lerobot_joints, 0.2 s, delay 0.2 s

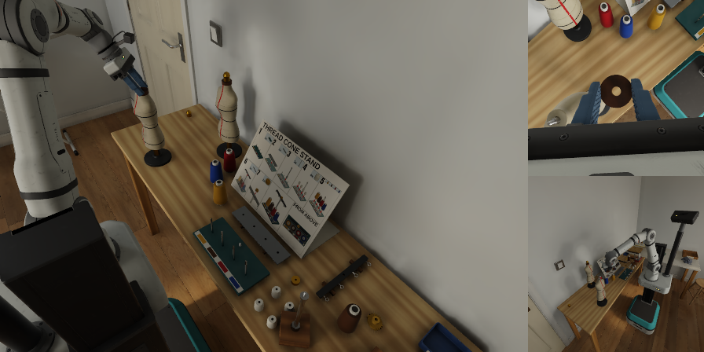R joints 30 18 96 -31 72 -72, 441 -349 388, -29 -40 -87, -81 59 -1, 35. Torso joints 532. Base. Camera -548 -70 919, 55 -47 -69, -61 -79 5
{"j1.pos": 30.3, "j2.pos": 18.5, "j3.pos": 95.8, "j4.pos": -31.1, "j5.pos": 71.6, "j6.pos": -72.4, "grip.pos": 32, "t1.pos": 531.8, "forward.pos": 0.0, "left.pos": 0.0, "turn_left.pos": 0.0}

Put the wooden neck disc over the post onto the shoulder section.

{"j1.pos": 26.1, "j2.pos": 31.9, "j3.pos": 73.9, "j4.pos": -26.2, "j5.pos": 88.4, "j6.pos": -59.0, "grip.pos": 23, "t1.pos": 531.8, "forward.pos": 0.0, "left.pos": 0.0, "turn_left.pos": 0.0}
